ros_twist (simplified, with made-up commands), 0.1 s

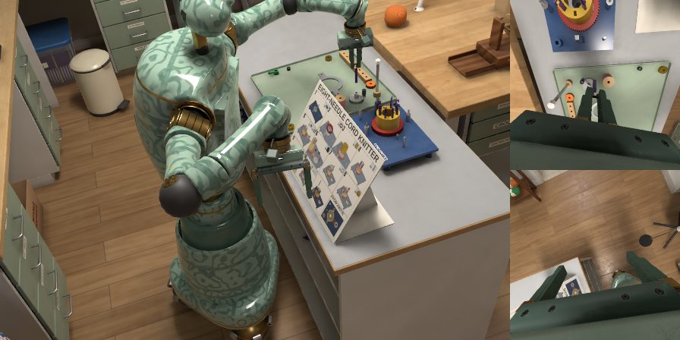R 344 -399 283, 10 -41 -91, -96 -26 1, 110. L 515 305 204, 2 0 -100, -99 -16 -2, 11. Base. Camera 512 -1316 1241, -18 71 -68, 98 13 -12

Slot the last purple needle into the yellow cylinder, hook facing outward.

right_twist: {linear: {x: 0.000, y: 0.000, z: 0.000}, angular: {x: 0.00, y: 0.00, z: 0.00}}
right_gripper: {position: 0.110}
left_twist: {linear: {x: 0.033, y: -0.140, z: 0.044}, angular: {x: 0.00, y: 0.00, z: -1.54}}
left_gripper: {position: 0.006}
cmd_vel: {linear: {x: 0.000, y: 0.000}, angular: {z: 0.00}}
